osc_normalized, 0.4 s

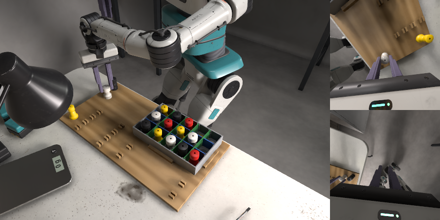R 318 -269 210, 0 0 -100, -84 -54 0, 24. L 458 30 62, 0 1 -100, 100 -3 0, 30. Base. Camera 637 828 669, -36 -64 -68, -87 49 -1

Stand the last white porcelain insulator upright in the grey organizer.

[0.000, 0.000, 0.000, 0.000, 0.000, 0.000, 0.63, 0.000, 0.000, 0.256, 0.000, 0.000, 0.000, 0.68, 0.000, 0.000, 0.000]
